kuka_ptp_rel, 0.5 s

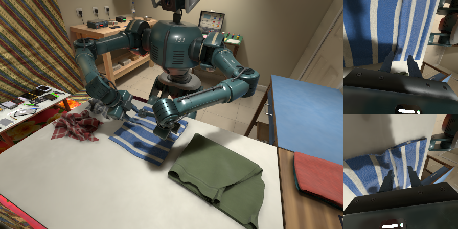R joints 89 16 -95 71 -54 87 -39, 437 0 819, -49 30 -82, -87 -10 48, 38. L joints 91 32 -98 74 120 -101 -53, 451 168 821, -52 -13 -85, -86 13 50, 37. Torso joints 254. Base. Camera 889 336 1275, -73 -27 -62, -40 91 7

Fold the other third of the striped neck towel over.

R: PTP_REL {A1 2.18, A2 0.23, A3 -0.70, A4 -0.52, A5 -6.33, A6 -5.35, A7 0.27}
R: GRIP(40.7)
L: PTP_REL {A1 0.81, A2 -0.09, A3 1.49, A4 -1.07, A5 -6.18, A6 6.13, A7 -0.83}
L: GRIP(40.3)
